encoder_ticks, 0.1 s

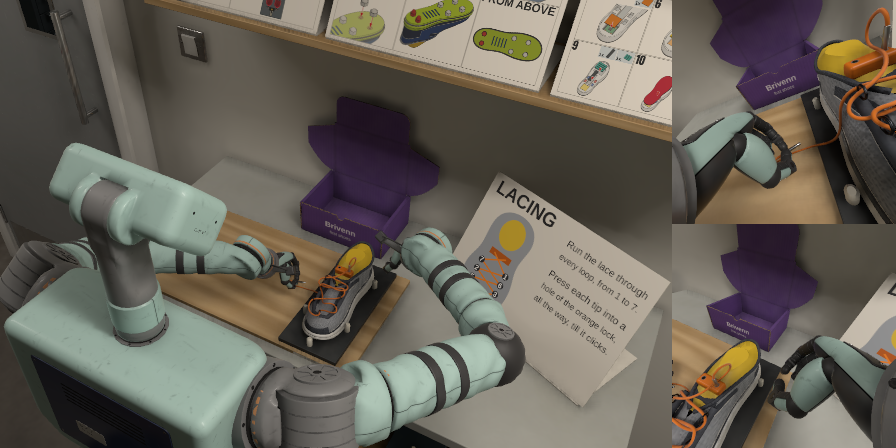R joints 65 46 -69 82 80 -44 77, 582 -84 150, -10 54 -84, 99 2 -10, 3, tips 15 28 91, 15 51 92, 5 36 62. L joints 42 37 -57 95 38 -74 114, 522 113 45, 11 -33 -94, -95 -32 0, 0, tips 15 -36 91, 15 -48 91, 5 -37 55. Torso joints 357. Base. Camera -366 -492 1150, 66 37 -65, 49 -87 0
2792,2570,1259,2985,2955,1543,2924,3,15,28,91,15,51,92,5,36,62,2521,2474,1396,3133,2481,1204,3347,0,15,-36,91,15,-48,91,5,-37,55,357,0,0,2048

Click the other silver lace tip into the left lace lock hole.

2791,2569,1258,2984,2955,1544,2924,3,15,28,91,15,51,92,5,36,62,2538,2487,1393,3156,2496,1186,3340,0,16,-41,88,16,-43,89,5,-38,53,358,0,0,2048
